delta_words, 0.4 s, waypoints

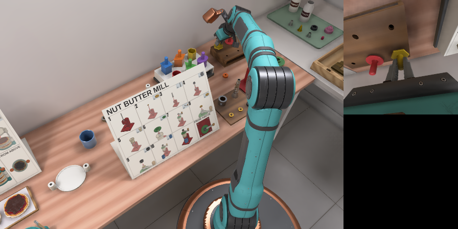R 239 926 1162, -24 90 37, -85 0 -53, 14. Base. Camera 1006, 0 80 60, 100 0 0

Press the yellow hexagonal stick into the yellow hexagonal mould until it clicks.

R left 9 up 63 near 8 ccw 1 close 5 B500500500
